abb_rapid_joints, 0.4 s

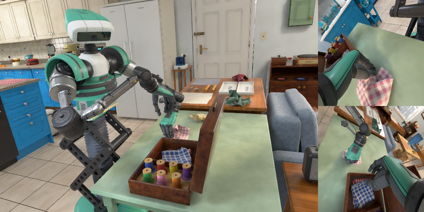R joints 52 45 -38 115 74 -80 -10, 457 -103 215, 1 -1 -100, 47 88 -1, 25, tips 15 27 124, 21 67 125, 4 67 125, -12 67 121, -28 69 109. L joints 51 36 -65 94 87 -68 -65, 415 38 18, 3 0 -100, 31 95 1, 0, tips 14 -37 126, 21 -50 125, 3 -49 126, -12 -47 121, -27 -49 109. Torso joints 269. Base. Camera 811 -987 564, -37 87 -32, 93 36 -9
T_ROB_R: MoveAbsJ [51.7,45.1,-38.1,115.4,74.4,-80.4,-10.0], vmax, fine, tool0;
T_ROB_R: g_MoveTo 25.1;
T_ROB_R: Set_thumb [14.8,26.9,124.2];
T_ROB_R: Set_index [21.1,67.0,125.0];
T_ROB_R: Set_middle [3.9,66.9,125.2];
T_ROB_R: Set_ring [-12.4,67.4,121.5];
T_ROB_R: Set_little [-27.5,69.5,109.0];
T_ROB_L: MoveAbsJ [51.1,35.9,-64.8,93.8,86.7,-68.5,-64.7], vmax, fine, tool0;
T_ROB_L: g_MoveTo 0.0;
T_ROB_L: Set_thumb [14.2,-37.2,125.9];
T_ROB_L: Set_index [20.6,-50.1,125.5];
T_ROB_L: Set_middle [3.5,-48.8,126.0];
T_ROB_L: Set_ring [-12.1,-46.8,121.4];
T_ROB_L: Set_little [-27.5,-49.0,109.2];
Set_torso [269.1];
Set_base [0.0,0.0,0.0];

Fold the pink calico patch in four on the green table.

T_ROB_R: g_MoveTo 25.3;
T_ROB_R: Set_thumb [14.8,26.7,124.2];
T_ROB_R: Set_middle [3.9,67.0,125.2];
T_ROB_R: Set_ring [-12.4,67.7,121.6];
T_ROB_L: MoveAbsJ [51.1,36.3,-64.6,94.1,87.0,-68.5,-64.8], vmax, fine, tool0;
T_ROB_L: Set_thumb [15.8,-55.0,120.2];
T_ROB_L: Set_index [19.8,-41.0,122.5];
T_ROB_L: Set_middle [4.2,-43.9,123.4];
T_ROB_L: Set_ring [-12.1,-46.7,121.4];
T_ROB_L: Set_little [-27.4,-49.6,109.2];
Set_base [0.0,-0.1,0.0];
